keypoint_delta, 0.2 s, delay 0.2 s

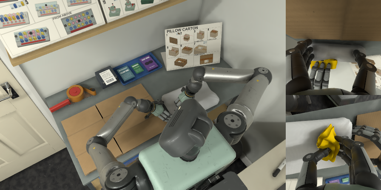R 245 1178 704, -14 99 1, -89 -12 -45, 10, tips 0 -12 143, 23 10 145, 0 16 146, -23 10 145. L 155 1220 701, 65 71 28, -41 1 91, 110, tips 0 65 145, 23 -63 147, 0 -63 147, -23 -62 147. Camera 1258, 0 83 56, 100 -1 0

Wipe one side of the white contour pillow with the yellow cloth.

R500505500491499496509501505t500519491i500490496m500487495r500490496 L500501500502499497499499505t500499500i500500499m500499500r500499500
